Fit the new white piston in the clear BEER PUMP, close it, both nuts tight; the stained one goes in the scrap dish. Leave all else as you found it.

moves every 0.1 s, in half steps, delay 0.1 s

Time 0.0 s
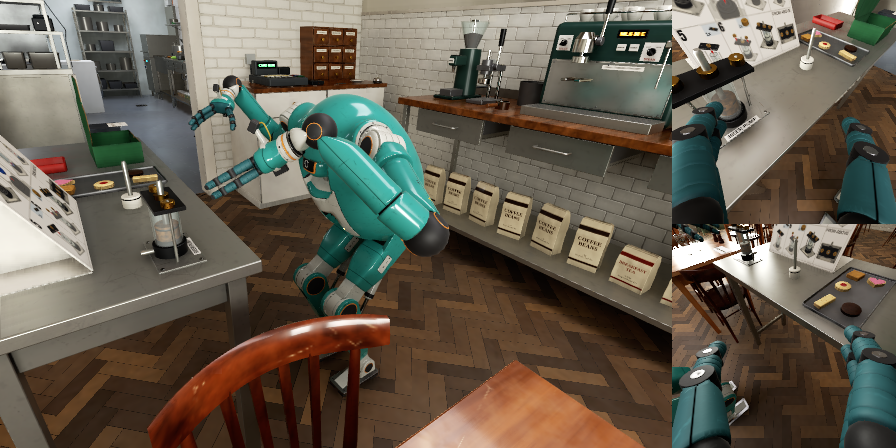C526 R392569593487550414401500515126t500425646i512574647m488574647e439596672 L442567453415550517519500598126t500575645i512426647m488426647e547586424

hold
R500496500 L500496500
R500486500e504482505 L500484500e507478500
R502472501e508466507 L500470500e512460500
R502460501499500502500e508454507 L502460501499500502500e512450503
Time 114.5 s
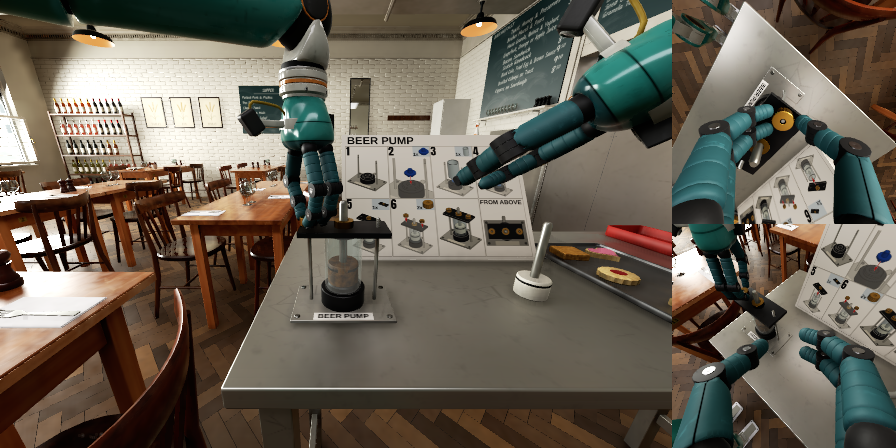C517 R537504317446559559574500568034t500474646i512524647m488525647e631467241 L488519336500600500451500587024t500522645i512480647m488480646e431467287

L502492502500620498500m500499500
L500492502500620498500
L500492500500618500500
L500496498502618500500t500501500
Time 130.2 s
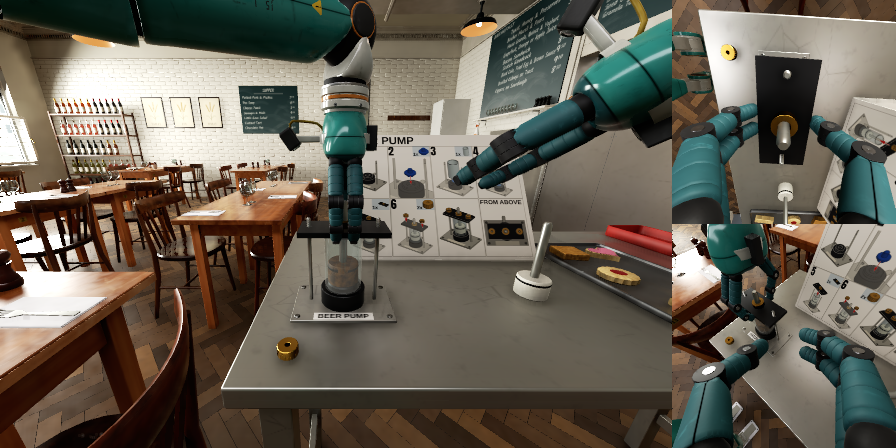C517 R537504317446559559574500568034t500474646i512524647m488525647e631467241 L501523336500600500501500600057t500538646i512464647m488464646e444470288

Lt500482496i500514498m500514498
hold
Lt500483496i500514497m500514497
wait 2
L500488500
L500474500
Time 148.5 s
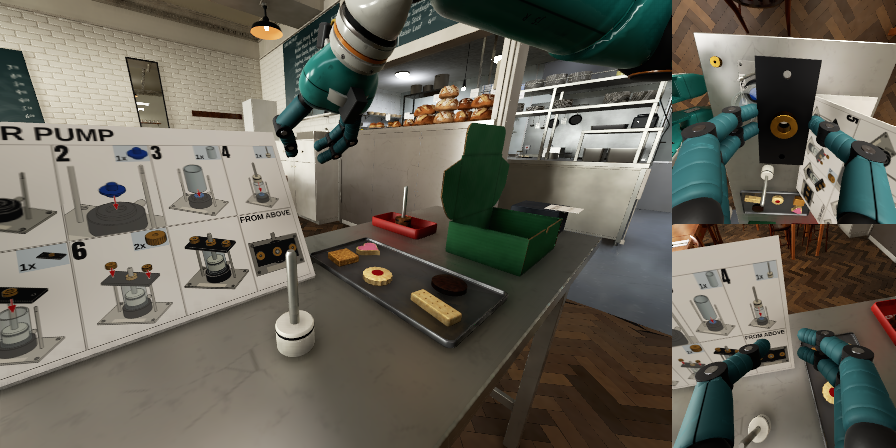C517 R486498343457561567585502553030t500476646i512523646m488523647e585469323 L412504273500600500440500580052t500535645i512466646m488466646e388462204

R428478414504468502500e438500516
R430478416504470502500e434496514
R432478418504470500500
R442480428504472500500
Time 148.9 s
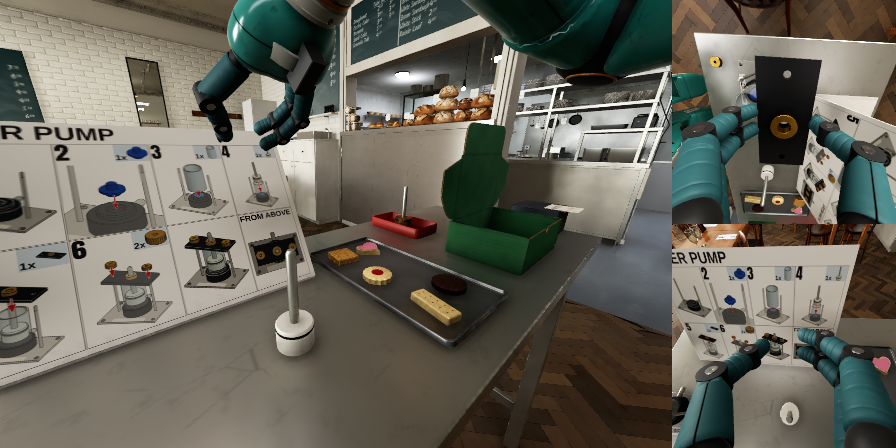C517 R470493324442559557571501571030t500476646i512523646m488523647e571470326 L412504273500600500440500580052t500535645i512466646m488466646e388462204

R454486442502478500500
R468490460500486502500
R480494474500490502500
R490498488
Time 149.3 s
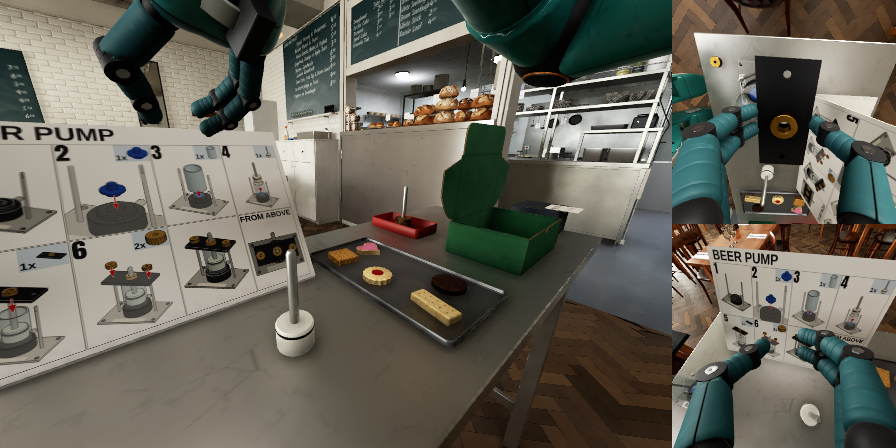C517 R461490313434557549560500580030t500476646i512523646m488523647e560470327 L412503273500600500440500580052t500535645i512466646m488466646e388462204

hold
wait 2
R500500500 B497503500
B491509500
B484516500
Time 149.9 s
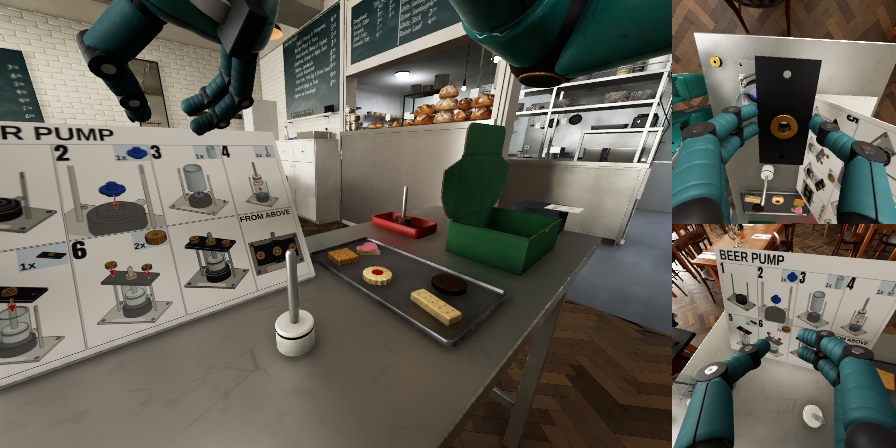C518 R460490312433557548559500581030t500476646i512523646m488523647e559470327 L412503273500600500440500580052t500535645i512466646m488466646e388462203

B478523500
B474528500
B471531500
B468533501
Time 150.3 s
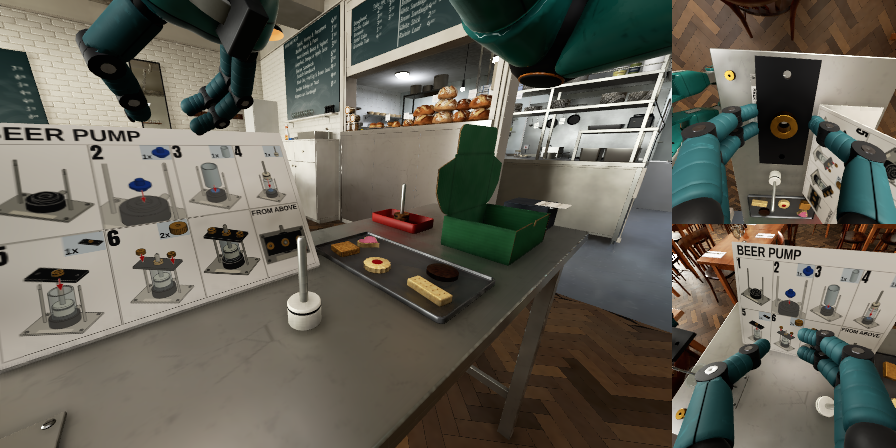C517 R460490312433557548558500581030t500476646i512523646m488523647e558470327 L412503273500600500440500580052t500535645i512466646m488466646e388462204

B467534501
B467534500
B469532500
B472529500
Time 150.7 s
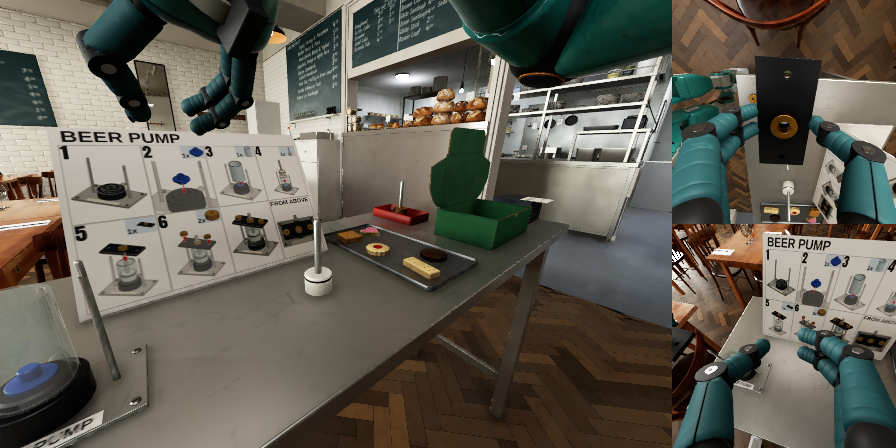C517 R460490312433557548559500581030t500476646i512523646m488523647e559470328 L412503273500600500440500580052t500535645i512466646m488466646e388462204

B476525500
B481520500
B487514500
B493508500
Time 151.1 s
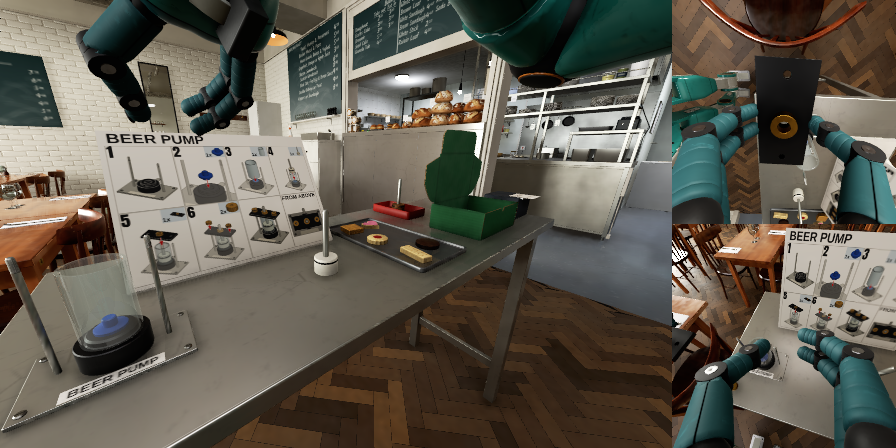C517 R460490312434557548559500581030t500476646i512523646m488523647e559470328 L412504273500600500440500580052t500535645i512466646m488466646e388462204

hold
hold
hold
hold
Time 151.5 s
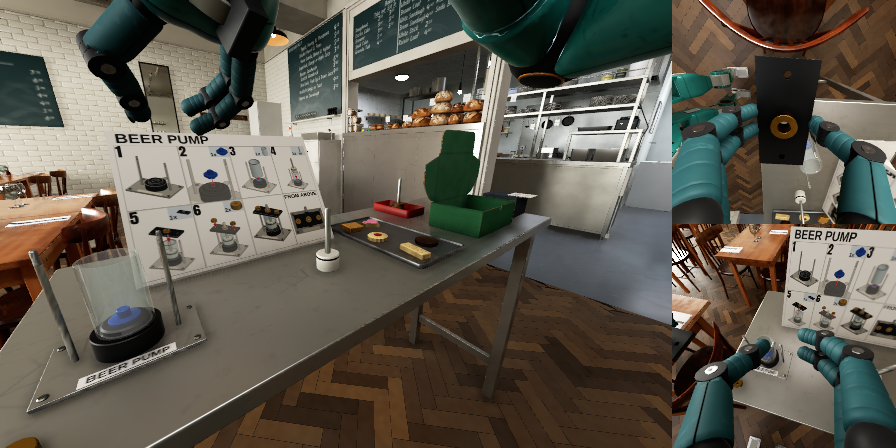C517 R460490312434557548559500581030t500476646i512523646m488523647e559470327 L412504273500600500440500580052t500535645i512466646m488466646e388462204

hold
hold
hold
hold
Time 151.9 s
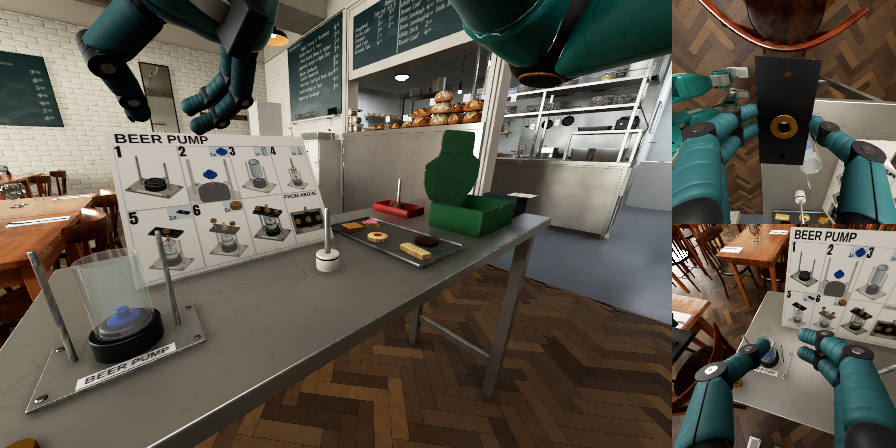C517 R460490312434557548559500581030t500476646i512523646m488523647e559470327 L412503273500600500440500580052t500535645i512466646m488466646e388462204

E508500
E532500
E566500
E596500
E612500
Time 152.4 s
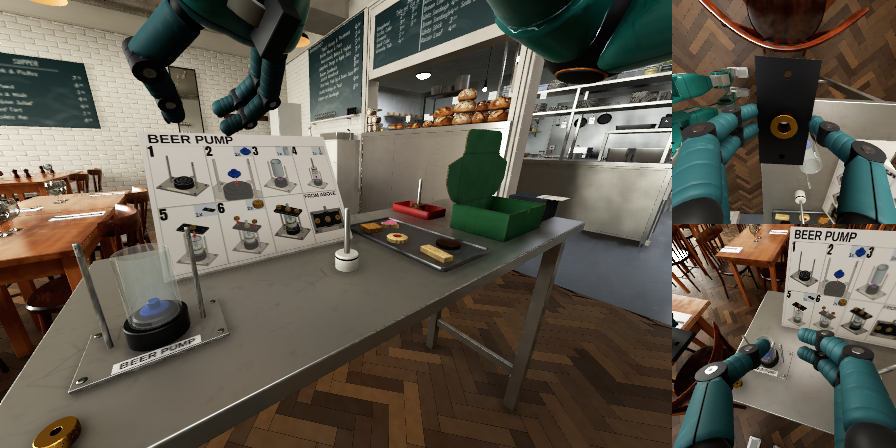C517 R470490316439557555567500574030t500476646i512523646m488523647e569470320 L418503282500600500450500586052t500535645i512466646m488466646e386462216

E608500
E585500
hold
hold
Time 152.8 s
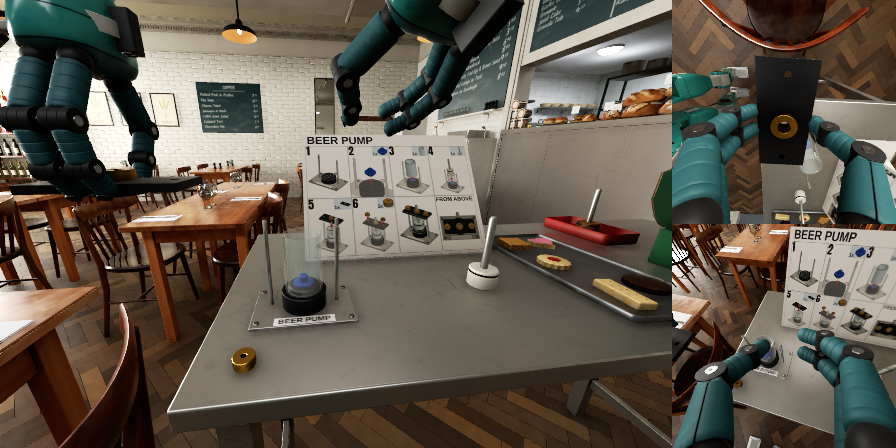C517 R512490319470557576593500537030t500476646i512523646m488523647e603470279 L450503312500600500493500600052t500535645i512466646m488466646e393462267

hold
hold
hold
hold
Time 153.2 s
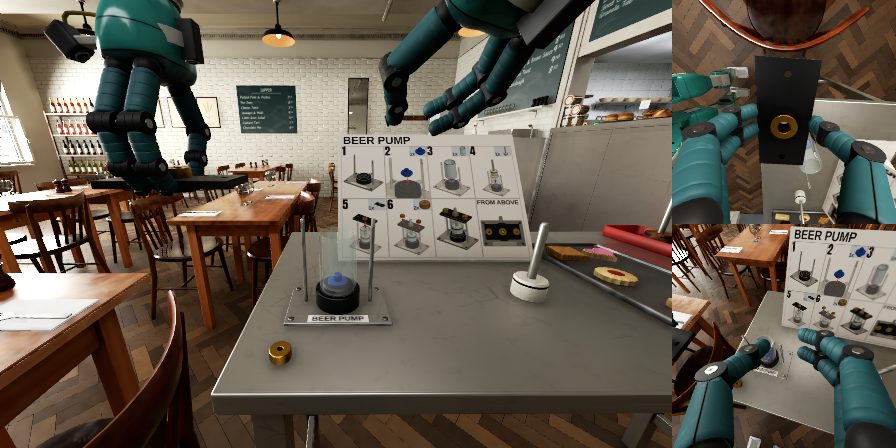C517 R519490318476557578596500529030t500476646i512523646m488523647e607470271 L457503316500600500500500600052t500535645i512466646m488466646e396462275

hold
R514506500500504500500
R532516502500506500500
R554526504500512500500
R570534506500516500500
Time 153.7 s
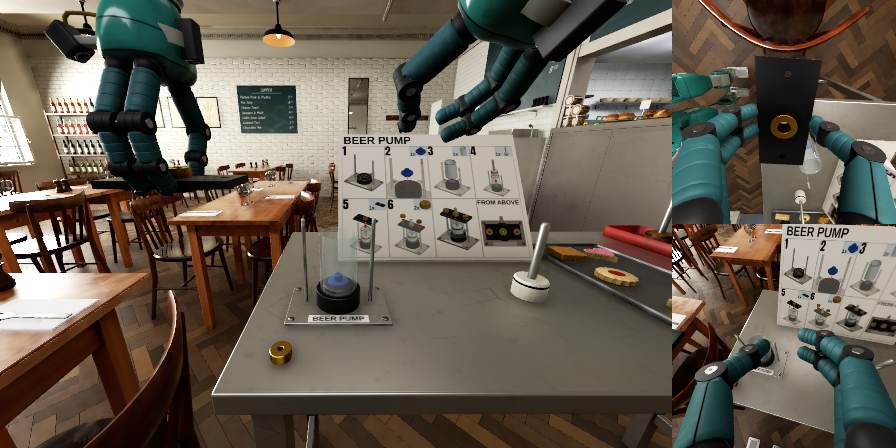C517 R524492318479557579597500526030t500476646i512523646m488523647e609470269 L457504316500600500500500600052t500535645i512466646m488466646e396462275

R586544508500520500500
R598550509500522500500
R604552509500524500500
R604550507500524500500
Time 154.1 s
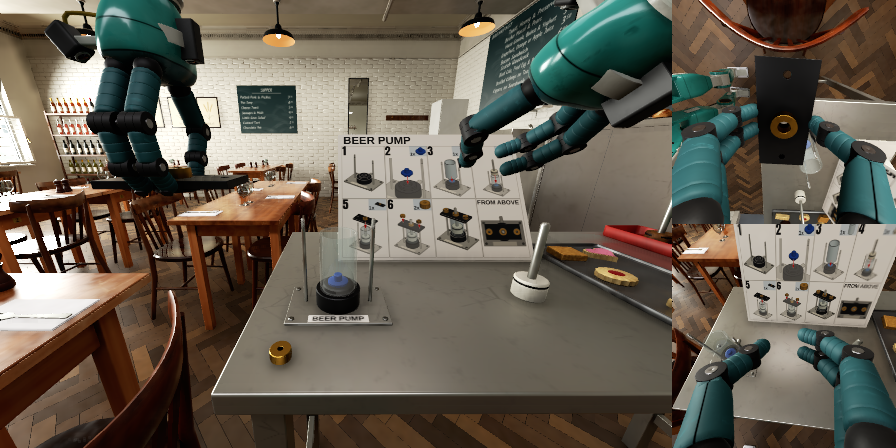C517 R544502320491557581599500511030t500476646i512523646m488523647e620474258 L457503316500600500500500600052t500535645i512466646m488466646e396462275

R602550507500522500500e542494434
R598548509500522500500e536490440
R586544508500520500500e526492452
R572534506500516500500
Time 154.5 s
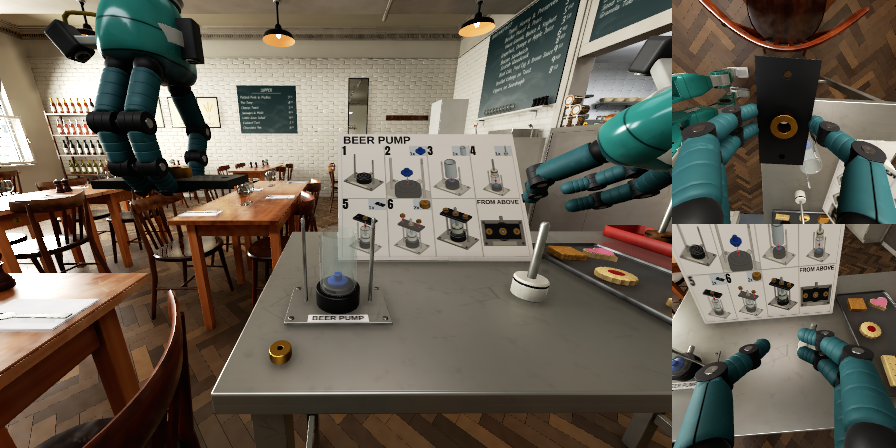C517 R566512322505557582600500494030t500476646i512523646m488523647e630473243 L457503316500600500500500600052t500535645i512466646m488466646e396462275

R550524504500512498500
R530514504500508498500
R514508502
R504502500
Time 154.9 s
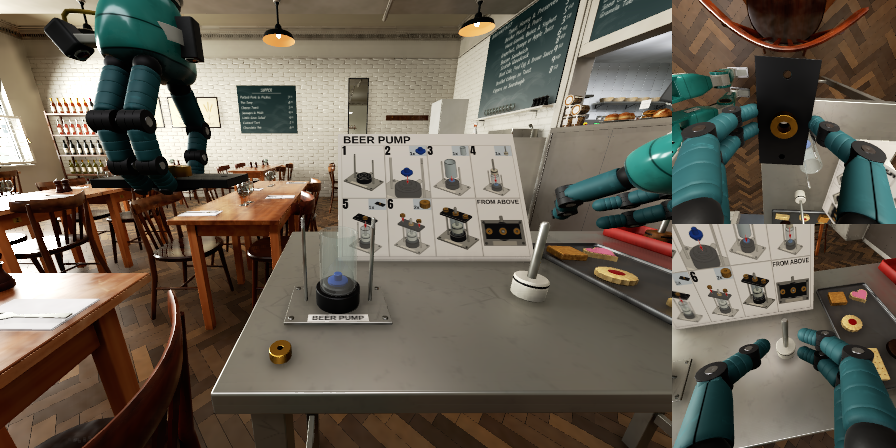C517 R576517323511557581599500487030t500476646i512523646m488523647e633472238 L457503315500600500500500600052t500535645i512466646m488466646e396462275

hold
hold
hold
R502510512
R504520526
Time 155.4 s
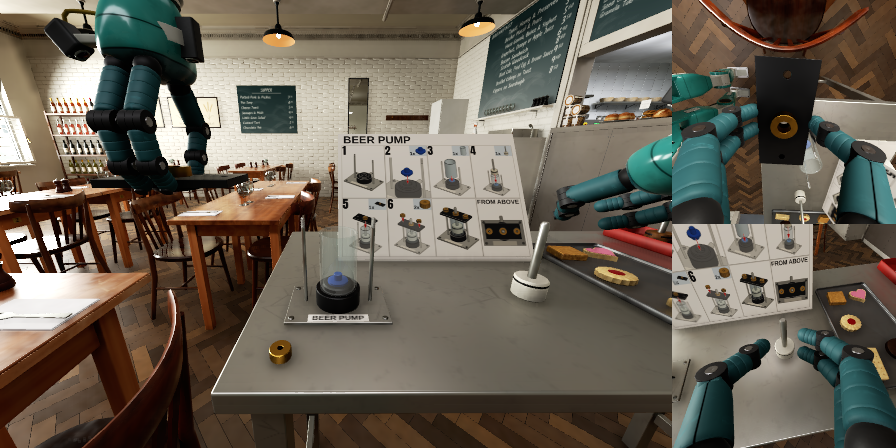C517 R576517323511557581599500487030t500476646i512523646m488523647e633472237 L457503316500600500500500600052t500535645i512466646m488466646e396462275

R504532540
R504538548500500502500t500503499i500497500m500497500
R506534544t500505499i500498500
R504524532t500503500
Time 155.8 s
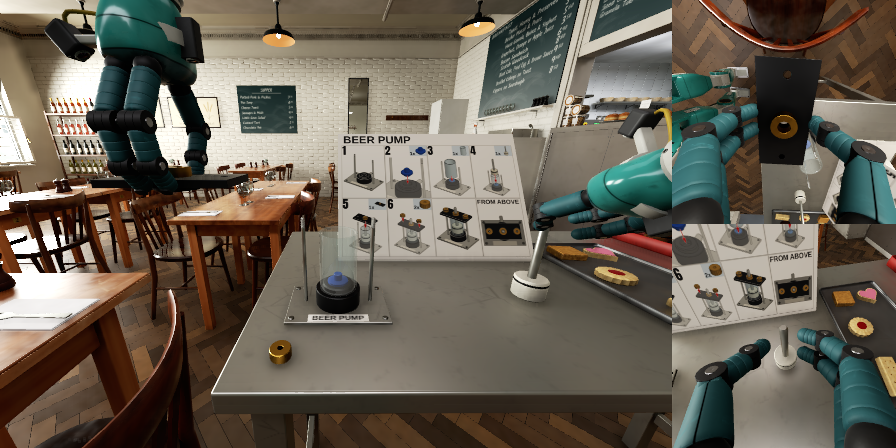C517 R577524332511558581599500486028t500477646i512522646m488522647e631478241 L457503316500600500500500600052t500535645i512466646m488466646e396462275

R504516524t500504499i500498500m500497499
R502514520t500499500i500499500m500499500
Rt500499500m500501500
Rm500501500
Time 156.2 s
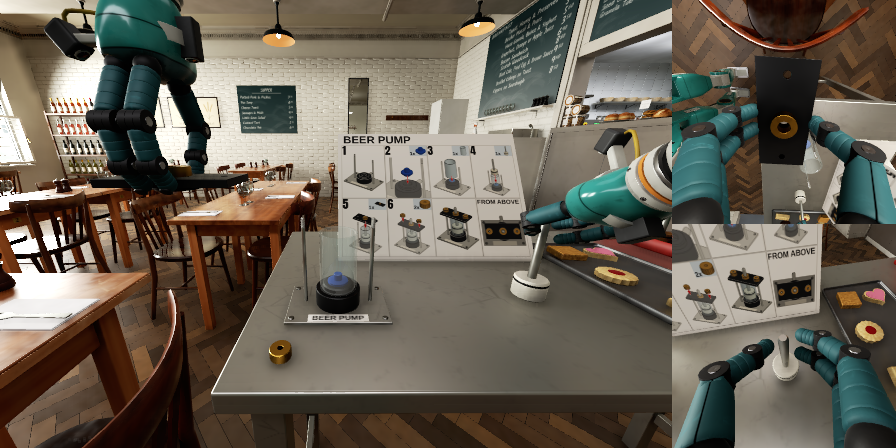C517 R578528337511558581599500486023t500480645i512520646m488519646e629481244 L457503316500600500500500600052t500535645i512466646m488466646e396462275

R500500500
Rt500504500i500496500m500495500
Rm500496500
Rt500505500i500496500m500496500
Rt500505500i500496500m500495500
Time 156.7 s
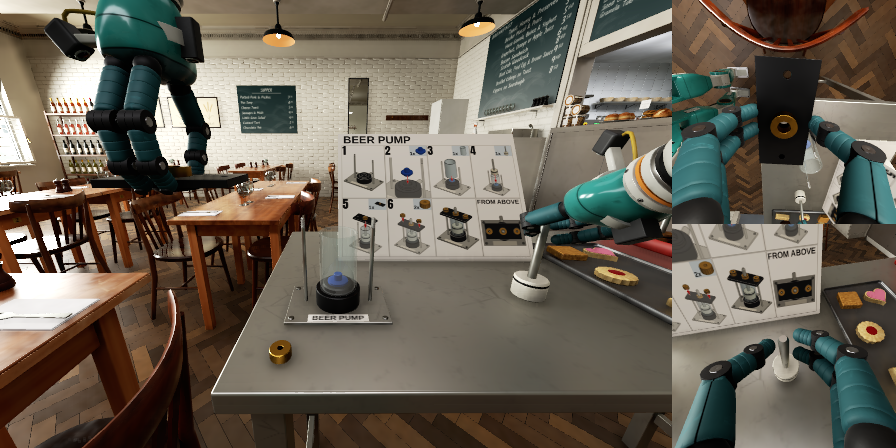C517 R578528337511557581599500487018t500482645i512517646m488517646e629482244 L457503316500600500500500600052t500535645i512466646m488466646e396462275

Rt500504500i500496500
Rt500505500i500496500m500496500
Rt500505500i500496500m500495500
Rt500505500i500496500m500495500
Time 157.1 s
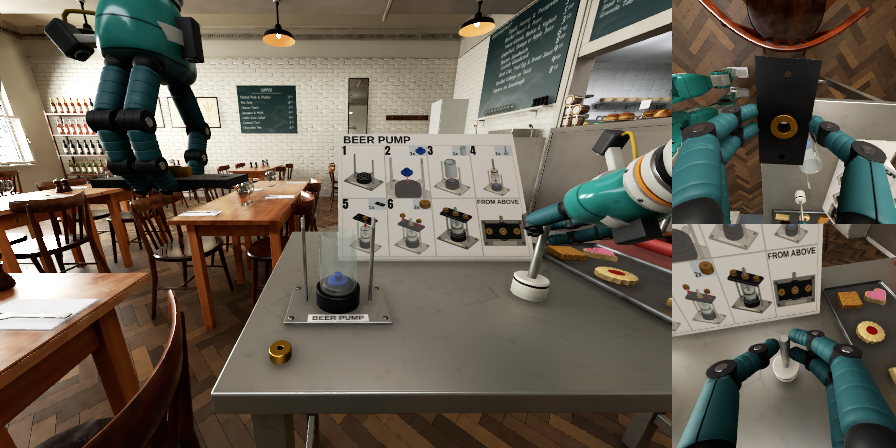C517 R578528337511557581599500487009t500487645i512513646m488513647e629482244 L457503316500600500500500600052t500535645i512466646m488466646e396462275

Rt500499500i500496500m500501500
Rt500505498i500497499m500497499
Rt500510495i500494497m500493497
Rt500515493i500492496m500490496
Rt500513494
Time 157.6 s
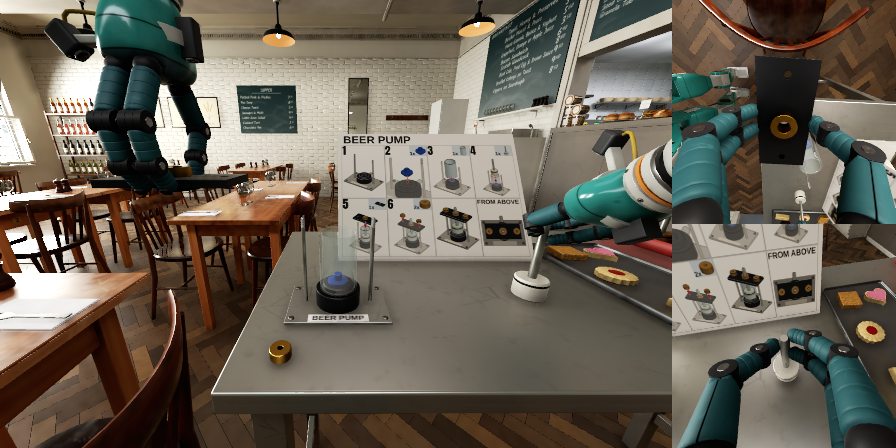C517 R578528337511557581599500487006t500488646i512511647m488511647e629482244 L457503316500600500500500600052t500535645i512466646m488466646e396462275

Ri500491497m500490496
hold
hold
R500482500
R500460500
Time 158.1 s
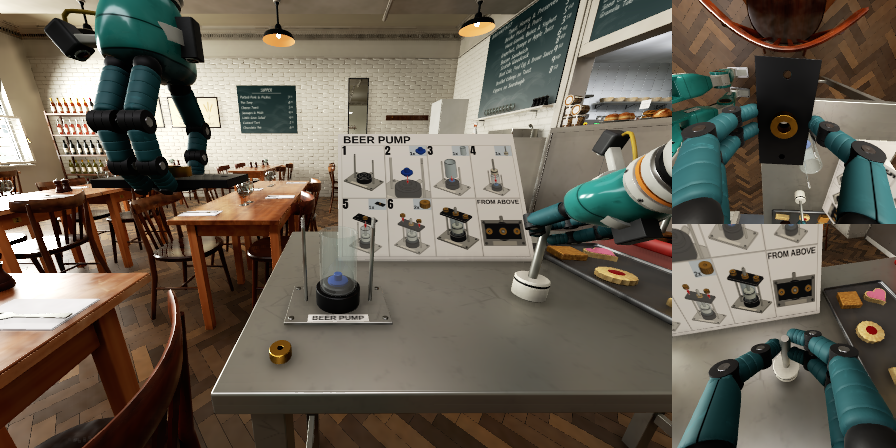C517 R578528337511558581599500486005t500489645i512511646m488511646e629482244 L457503316500600500500500600052t500535645i512466646m488466646e396462275

R496434498
R486418494
R460420484500492500500e494460510
R430432476500484500500e490468518
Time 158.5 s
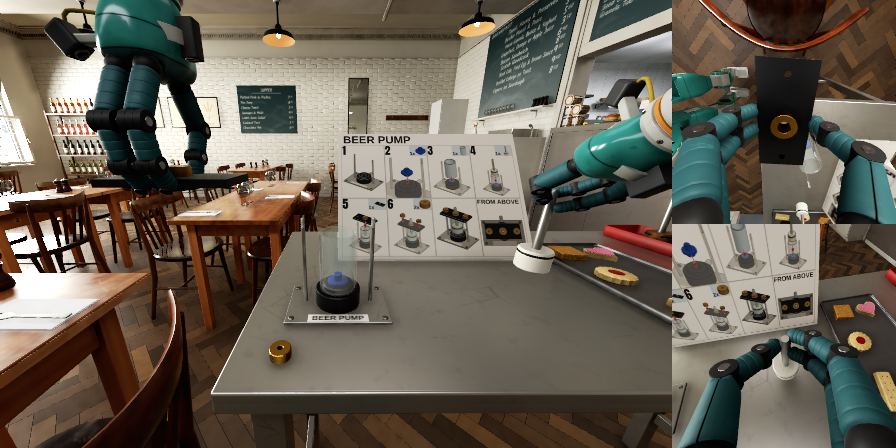C517 R575513336510557581599500487005t500489645i512511647m488511646e629476244 L457503316500600500500500600052t500535645i512466646m488466646e396462275

R408446469500478500500
R394458463500476500500
R390458463500476500500
R392458463500476500500
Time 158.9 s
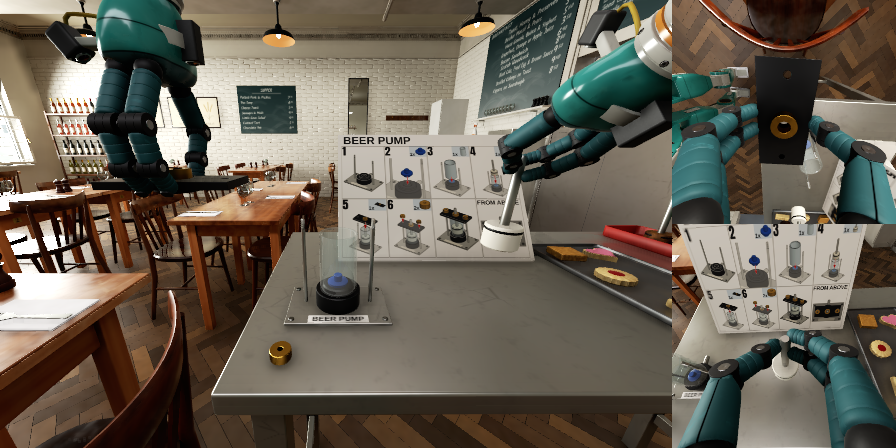C517 R554502329497557582600500504005t500489645i512511647m488511646e626472250 L457504316500600500500500600052t500535645i512466646m488466646e396462275

R392458463500474500500
R394460463500476500500
R404464467500480500500e448486554
R420470472500482500500e452484544
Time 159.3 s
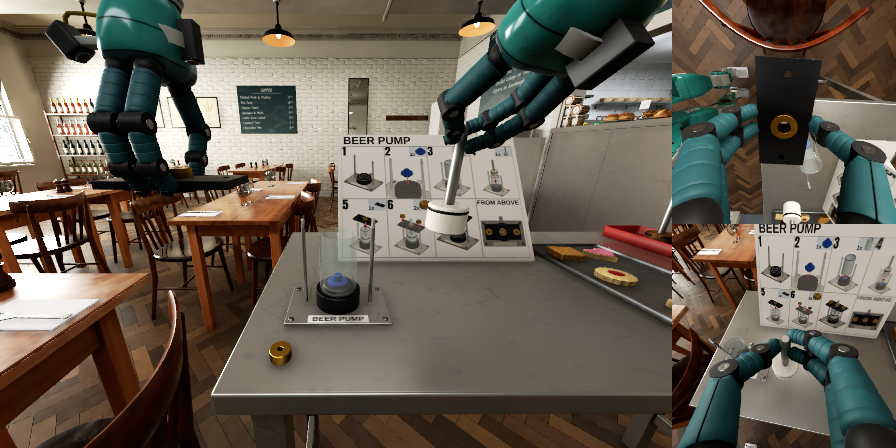C517 R531493321483557580598500521005t500489645i512511647m488511646e616472263 L457504316500600500500500600052t500535645i512466646m488466646e396462275

R444478480500486500500i500490495e466488530
R468490488500492500500
R486494496
hold
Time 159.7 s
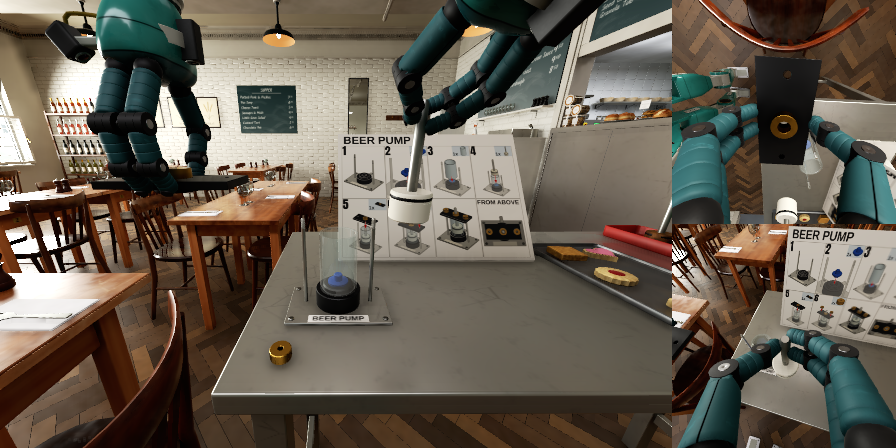C517 R520489317476557579596500529005t500489645i512511646m488511646e608469270 L457503316500600500500500600052t500535645i512466646m488466646e396462275

hold
hold
R486500506498502500500
R470502514498506500500
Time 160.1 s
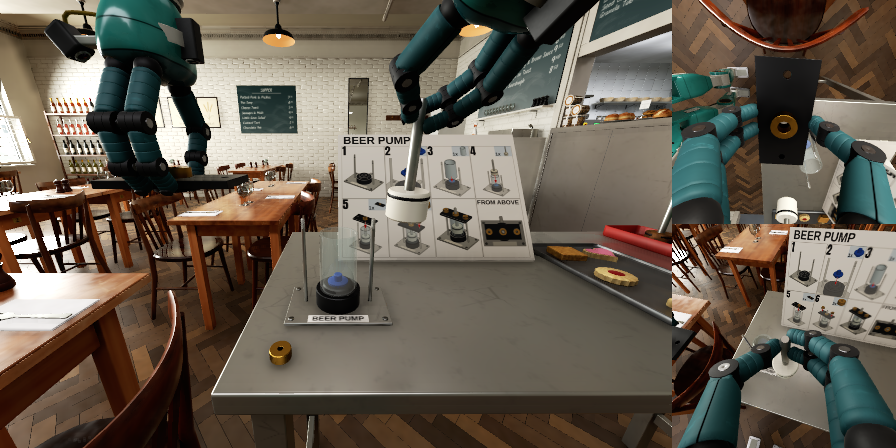C517 R520489317476557578596500529005t500489645i512511646m488511646e608469270 L457503316500600500500500600052t500535645i512466646m488466646e396462275

R448502524496510498500
R432504532496514496500
R426504536496516496500
R430508536496514498500
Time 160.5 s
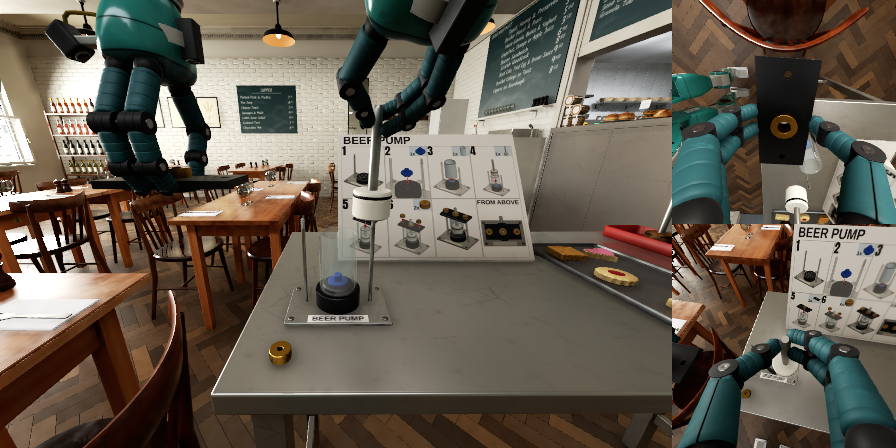C517 R508490323484560578598499521005t500489645i512511646m488511646e594469279 L457503316500600500500500600052t500535645i512466646m488466646e396462275

R450516534498510498500
R476524530
R492524524500502500500
R498518516
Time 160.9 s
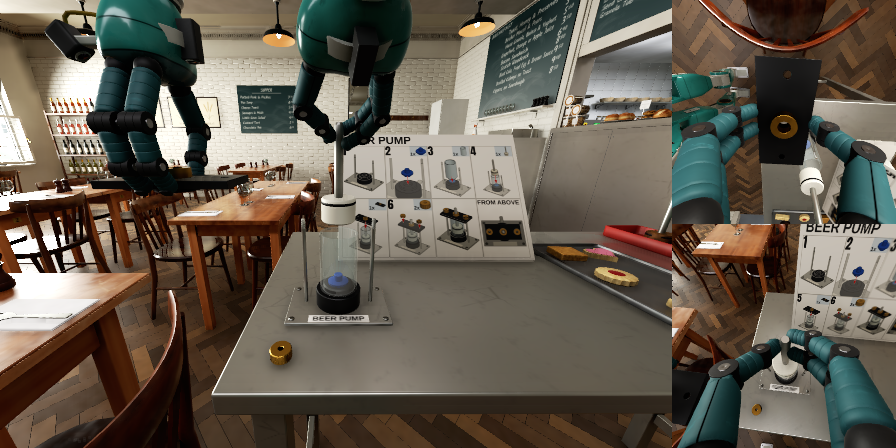C517 R499494330490562578599498515005t500489645i512511646m488511646e579470285 L457503316500600500500500600052t500535645i512466646m488466646e396462275

R500510508
hold
R502500500
hold
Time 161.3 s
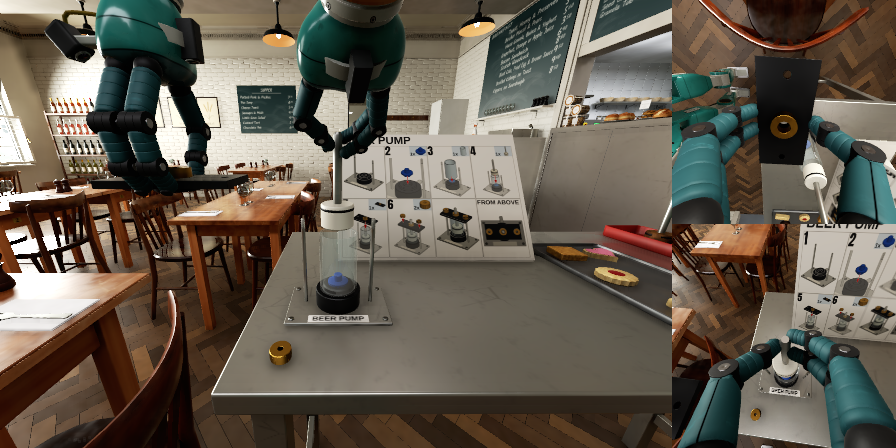C517 R499496332490562578599498515005t500489645i512511646m488511646e579471285 L457503316500600500500500600052t500535645i512466646m488466646e396462275

hold
hold
R500506500498500500500
R500514500496500500500
R500520500
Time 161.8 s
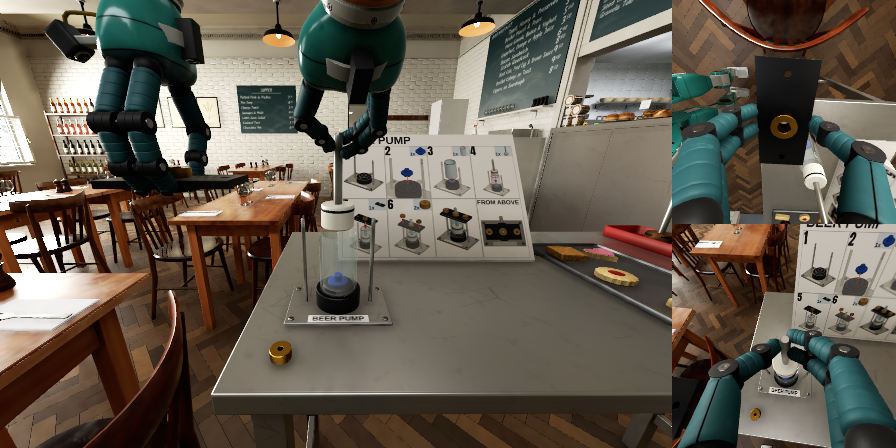C517 R499497332490562578599498515005t500489645i512511646m488511646e579472285 L457503316500600500500500600052t500535645i512466646m488466646e396462275

R500520500
R500522500
R500528500
R500542500
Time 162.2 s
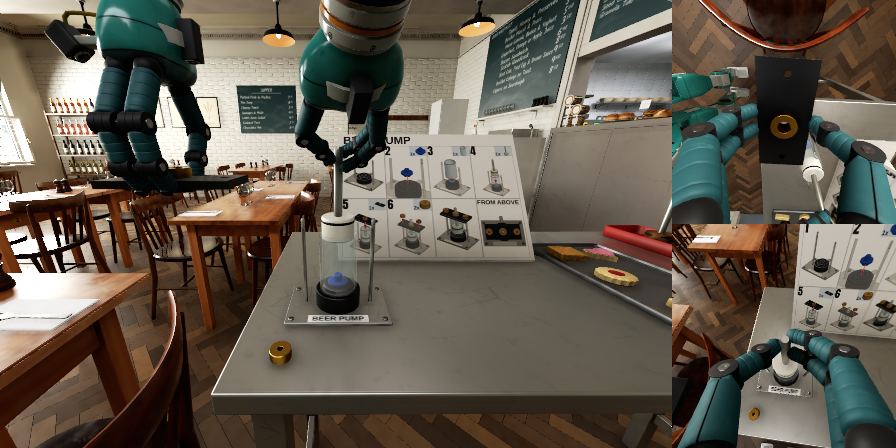C517 R499501332490563577599498515005t500489645i512511646m488511646e579474285 L457503316500600500500500600052t500535645i512466646m488466646e396462275

R500552500
R500556498
R500552498
R500538498
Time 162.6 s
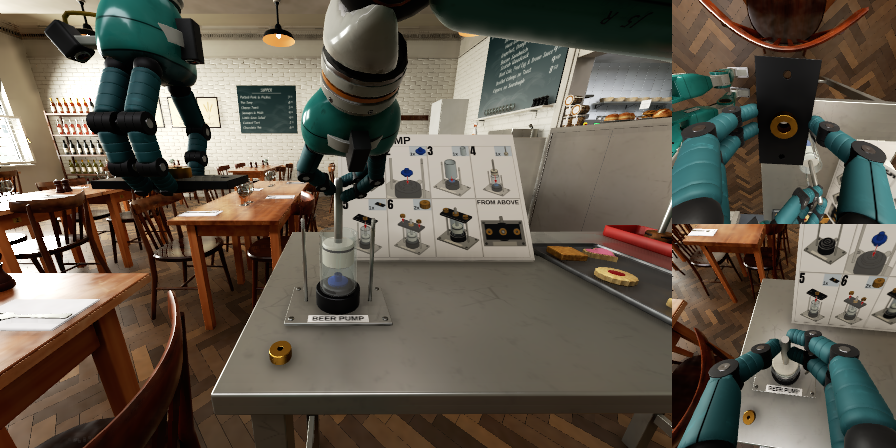C517 R499512332490563577599498515005t500489645i512511646m488511646e580480284 L457504316500600500500500600052t500535645i512466646m488466646e396462275

R500526500
R500518500
R500516500
hold
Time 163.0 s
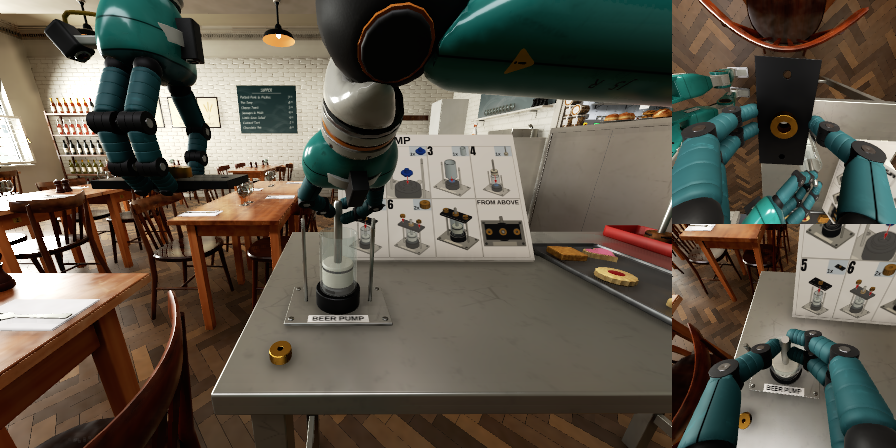C517 R499519332490563577599498515005t500489645i512511646m488511646e580484283 L457503316500600500500500600052t500535645i512466646m488466646e396462275

hold
hold
hold
R500502500
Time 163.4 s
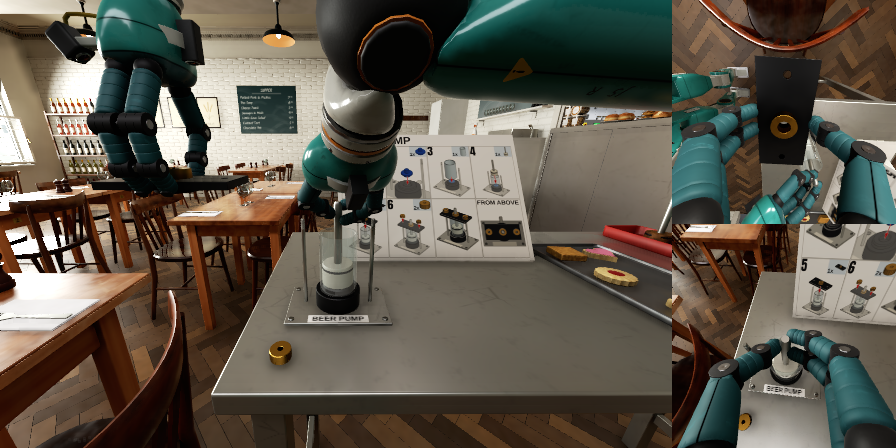C517 R499519332490562577599498515004t500490645i512511646m488511646e580484283 L457504316500600500500500600052t500535645i512466646m488466646e396462275

R500498500t500509496i500493497m500493497
Rt500503499i500498499m500497499
Rt500499500i500501500m500501500
Rt500498500i500502500m500502500
Rt500497500i500503500m500503500
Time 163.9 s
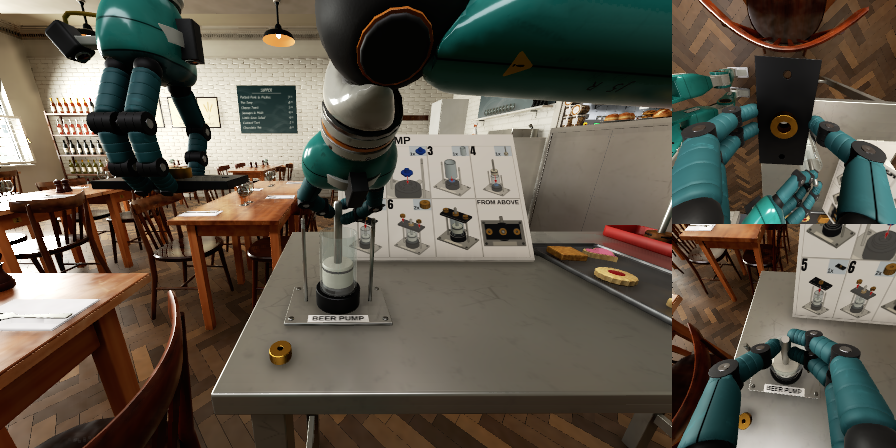C517 R499519332490563577599498515007t500488645i512513646m488512647e580484283 L457503316500600500500500600052t500535645i512466646m488466646e396462275

Rt500496500i500504500m500504500
Rt500492500i500507500m500507500
Ri500505500
hold
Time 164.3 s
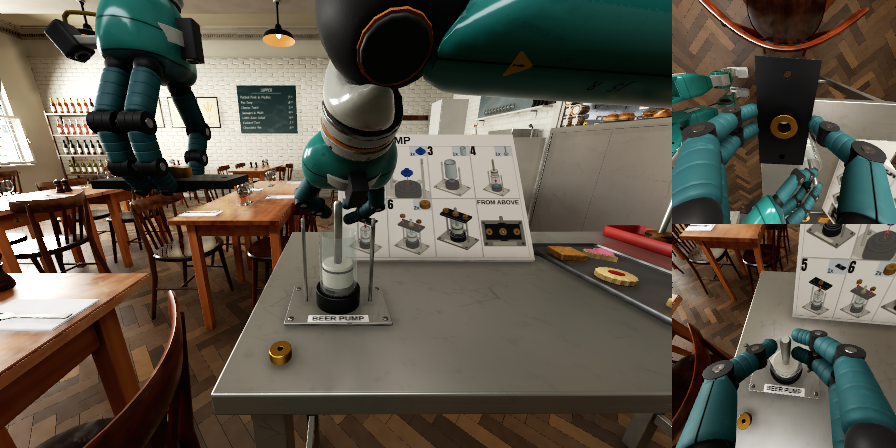C517 R499519332490563577599498515018t500482645i512518646m488517647e580484283 L457503316500600500500500600052t500535645i512466646m488466646e396462275

hold
R502498498
R502490486
R506480472 L502500500
R512468456 L514500506
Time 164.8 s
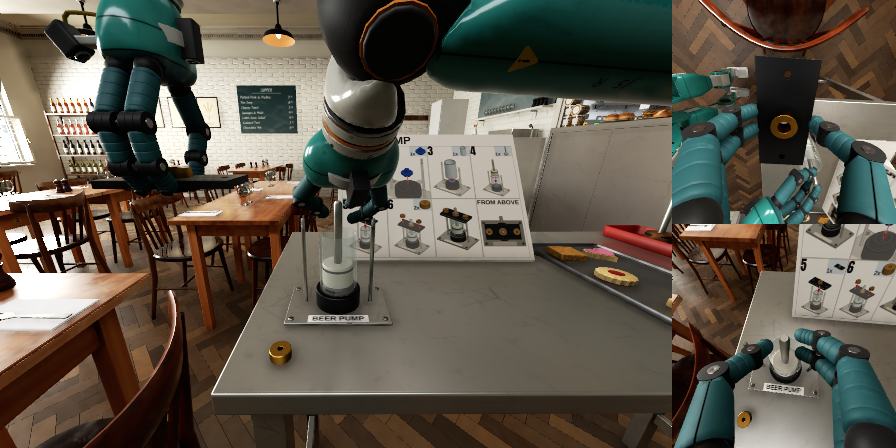C517 R499518331490563577599498515024t500479645i512519646m488520647e580484283 L457503316500600500500500600052t500535645i512466646m488466646e396462275

R524462448500496500500t500495500i500505500m500505500 L530500512
R558466456500476500500 L550502522
R592474467500456502500 L568502530
R612480475500446504500e683498381 L588504537
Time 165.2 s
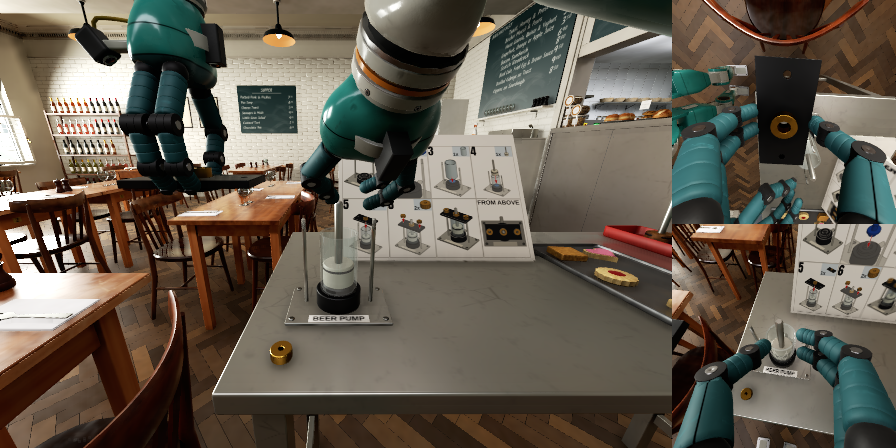C517 R505510321484563576598498522030t500476645i512522646m488523647e590480280 L463504318500600500500500600052t500535645i512466646m488466646e402462278

R614482479502446504500e665514353 L600504541
R600486483504452504500e627494357 L600506543
R580486488504460502500e587458381 L594504541
R554492494502472502500 L580512536
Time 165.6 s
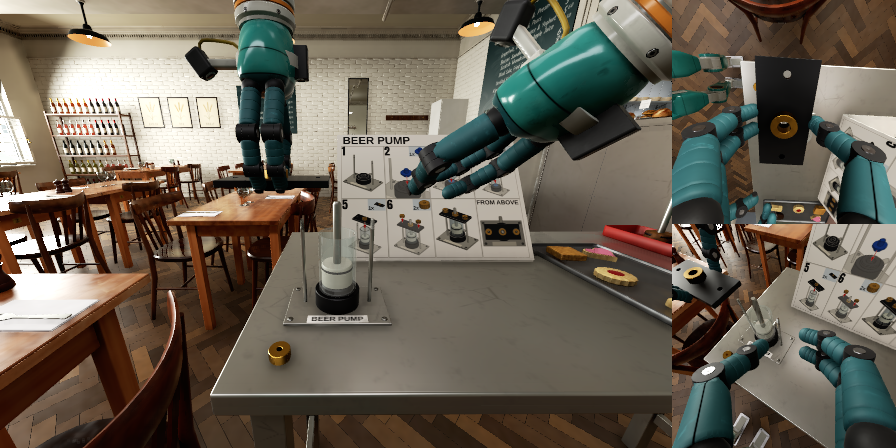C517 R528506316455561565582500557033t500474645i512524646m488525647e624479253 L483505327500600500500500600052t500535645i512466646m488466646e422462286

R534492498502482502500 L564512530
R516498500 L542516520
R504498500 L526512512
L510506506
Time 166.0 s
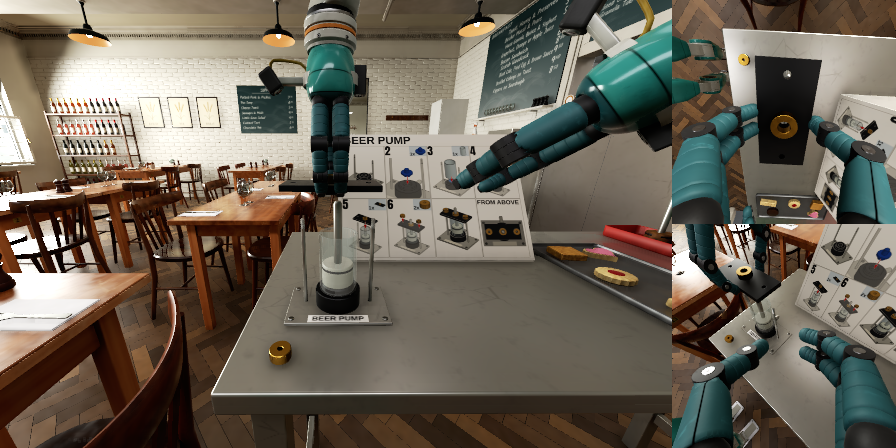C517 R536505315445560559573500568033t500474645i512524646m488525647e631471240 L498507333500600499500501600052t500535645i512466646m488466646e440462287

L502500502
hold
hold
hold
L500506498
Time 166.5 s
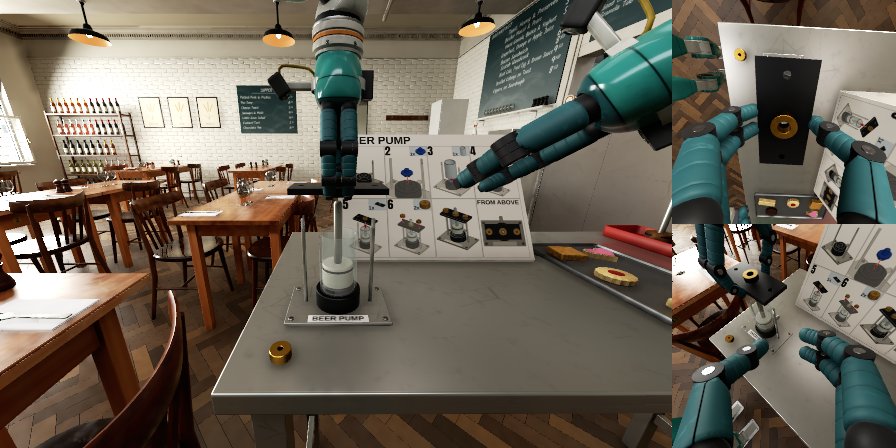C517 R536505315446560559573500568033t500474645i512524646m488525647e631471241 L499508334500600500500500600052t500535645i512466646m488466646e442462287

L502512498
L502516498
L500516500500498498500
L500518500
